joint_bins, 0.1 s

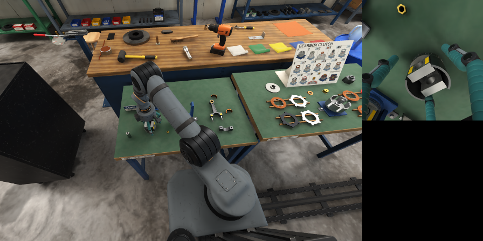R joints -30 -4 63 94 -11 27 -58, 536 289 21, 2 -2 -100, -100 3 -2, 102. Torso joints 839. Camera 10 160 860, 55 -7 -83, -12 -99 0

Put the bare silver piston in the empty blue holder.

129 127 121 130 127 135 125 203 128
